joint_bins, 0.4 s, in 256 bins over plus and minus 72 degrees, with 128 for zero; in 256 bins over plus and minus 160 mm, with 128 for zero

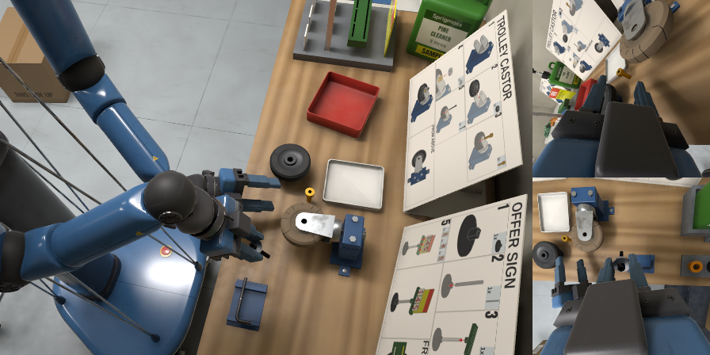R joints -22 3 117 -6 -90 10, 512 -65 200, 49 9 -87, 18 -98 0, 29. L joints -38 -8 84 -76 -53 30, 506 107 80, 90 29 -33, -14 -52 -84, 52. Torso joints 845. Base. Camera 615 -342 962, -13 48 -87, 98 21 -3

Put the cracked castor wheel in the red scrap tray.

128 128 128 128 128 128 0 126 134 99 65 135 146 140 128 128 128 128
